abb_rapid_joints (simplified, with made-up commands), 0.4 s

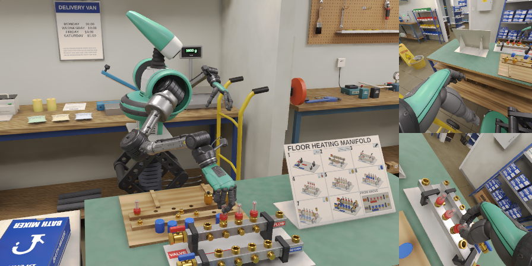R joints -45 33 86 96 51 -74 6, 69 -767 150, -2 -1 -100, 45 -89 0, 7, tips 15 35 124, 25 57 125, 7 57 125, -10 42 57, -21 42 52. L joints 45 45 -33 129 89 -76 27, 336 22 263, -39 -38 -84, -66 75 -3, 96, tips 15 12 123, 21 -106 124, 4 -106 125, -13 -107 122, -28 -104 102. Torso joints 297. Base. Camera -313 -1709 724, 29 90 -31, 95 -30 1
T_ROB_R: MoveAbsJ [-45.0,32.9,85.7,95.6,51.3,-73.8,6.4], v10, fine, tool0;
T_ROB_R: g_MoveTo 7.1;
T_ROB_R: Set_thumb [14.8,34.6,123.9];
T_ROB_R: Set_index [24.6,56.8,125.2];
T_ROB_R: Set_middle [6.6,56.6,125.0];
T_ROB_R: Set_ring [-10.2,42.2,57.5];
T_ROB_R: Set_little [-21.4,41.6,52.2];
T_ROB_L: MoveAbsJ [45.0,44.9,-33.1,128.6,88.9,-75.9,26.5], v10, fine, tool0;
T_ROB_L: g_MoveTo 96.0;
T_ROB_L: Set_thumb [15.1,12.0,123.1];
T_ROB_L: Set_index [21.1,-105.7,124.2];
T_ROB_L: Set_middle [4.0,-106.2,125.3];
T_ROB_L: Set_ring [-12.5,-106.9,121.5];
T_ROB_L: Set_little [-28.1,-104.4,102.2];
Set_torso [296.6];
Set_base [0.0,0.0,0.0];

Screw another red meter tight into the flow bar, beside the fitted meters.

T_ROB_R: MoveAbsJ [-39.0,40.0,76.0,97.5,21.3,-96.3,62.1], v100, fine, tool0;
T_ROB_R: g_MoveTo 0.0;
T_ROB_R: Set_thumb [16.4,40.9,122.2];
T_ROB_R: Set_index [23.6,53.3,124.1];
T_ROB_R: Set_middle [6.3,52.7,123.2];
T_ROB_R: Set_ring [-10.3,42.1,57.8];
T_ROB_R: Set_little [-21.4,41.2,52.5];
T_ROB_L: MoveAbsJ [45.2,44.8,-33.1,128.7,88.9,-76.0,26.7], v10, fine, tool0;
Set_torso [295.5];
Set_base [-0.1,0.1,0.0];
